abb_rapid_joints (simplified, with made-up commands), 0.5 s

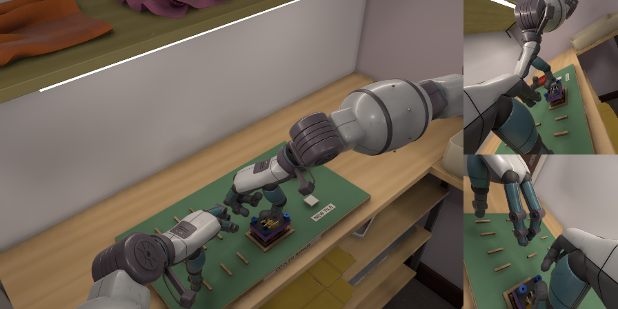R joints 83 38 -83 116 40 -64 49, 625 27 82, 0 0 -100, 83 56 0, 10, tips 24 37 133, 26 80 135, 9 54 93. L joints 50 61 -45 113 101 -43 -47, 595 171 97, 12 -33 -94, -31 88 -35, 119, tips 21 12 152, 33 -129 154, 9 -127 155. Torso joints 502. Base. Camera 135 471 799, 61 -48 -63, -64 -77 -3
T_ROB_R: MoveAbsJ [83.2,38.0,-83.0,116.3,40.0,-64.3,48.7], v10, fine, tool0;
T_ROB_R: g_MoveTo 9.6;
T_ROB_R: Set_thumb [24.3,36.9,132.9];
T_ROB_R: Set_index [26.1,79.6,134.7];
T_ROB_R: Set_middle [8.7,54.2,92.8];
T_ROB_L: MoveAbsJ [50.2,61.2,-45.3,113.0,100.7,-42.5,-46.9], v10, fine, tool0;
T_ROB_L: g_MoveTo 119.0;
T_ROB_L: Set_thumb [21.5,12.0,152.4];
T_ROB_L: Set_index [33.0,-128.5,154.1];
T_ROB_L: Set_middle [8.8,-127.0,154.8];
Set_torso [501.9];
Set_base [0.0,0.0,0.0];

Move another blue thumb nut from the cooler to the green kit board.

T_ROB_R: MoveAbsJ [82.7,37.8,-84.2,115.4,38.6,-62.9,49.3], v40, fine, tool0;
T_ROB_R: g_MoveTo 9.9;
T_ROB_R: Set_thumb [24.2,36.2,133.3];
T_ROB_R: Set_index [25.5,80.2,135.2];
T_ROB_R: Set_middle [8.7,54.8,92.4];
T_ROB_L: MoveAbsJ [50.6,61.1,-45.5,112.8,100.4,-43.0,-46.4], v10, fine, tool0;
T_ROB_L: g_MoveTo 101.5;
T_ROB_L: Set_thumb [21.6,1.3,153.3];
T_ROB_L: Set_index [33.2,-117.5,155.0];
T_ROB_L: Set_middle [8.8,-118.0,154.7];
Set_base [-0.1,-0.1,0.0];
